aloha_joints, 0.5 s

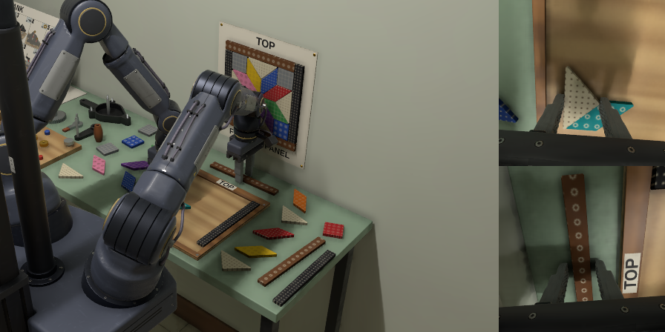R joints -21 71 -12 54 -9 62 110, 617 -32 17, 0 0 -100, -100 -3 0, 36. L joints -34 46 -15 109 -14 34 35, 409 53 27, 0 0 -100, 0 -100 0, 47. Torso joints 493. Camera -583 -903 991, 69 49 -54, 61 -79 5
[-0.589, 0.808, -0.258, 1.909, -0.246, 0.589, 0.612, 0.43, -0.366, 1.234, -0.202, 0.941, -0.165, 1.081, 1.917, 0.33, 0.493]

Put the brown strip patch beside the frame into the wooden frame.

[-0.588, 0.808, -0.257, 1.908, -0.246, 0.588, 0.611, 0.56, -0.366, 1.237, -0.202, 0.937, -0.164, 1.081, 1.917, 0.18, 0.493]
